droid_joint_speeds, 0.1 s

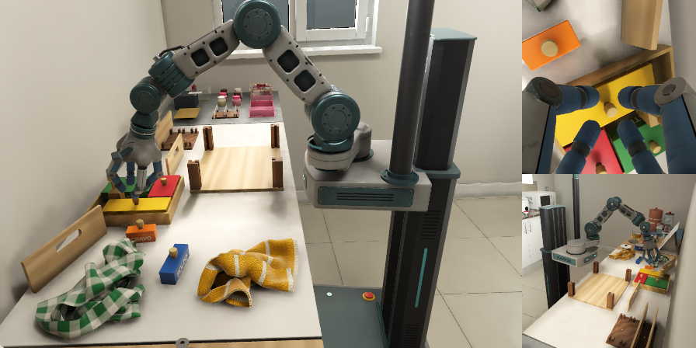R joints -72 60 31 95 9 33 60, 615 211 119, 35 -6 -93, 53 -81 25, 34, tips 0 -26 158, 26 0 157, 0 26 158, -26 0 157. Torso joints 589. Base. Camera 153 1075 575, 13 -89 -43, -99 -12 -4

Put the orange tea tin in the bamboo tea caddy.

[-0.13, 0.05, -0.15, 0.29, -0.28, -0.27, -0.44, 0.79, 0.000, 0.000, 0.000, 0.000, 0.000, 0.000, 0.000, 0.000, 0.000, 0.000, 0.000, 0.000, 0.000, 0.000, 0.000, 0.00]
